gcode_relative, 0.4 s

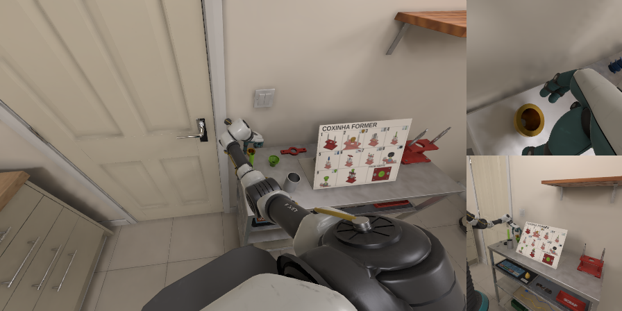R 572 -406 62, 0 0 -100, 25 -97 0, 72, tips 15 3 125, 24 90 126, 6 90 125, -10 40 66, -21 39 59. Base. Head -27 48. Camera 63 -40 698, 59 -30 -75, -45 -89 0

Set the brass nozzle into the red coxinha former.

G91 G1 X4.0 Y-3.6 Z-23.3 A0.0 B0.0 C0.0 S58.9
M100 (thumb) 0.0 7.1 0.3
M100 (index) 0.0 -8.3 0.0
M100 (middle) -0.1 -8.9 0.0
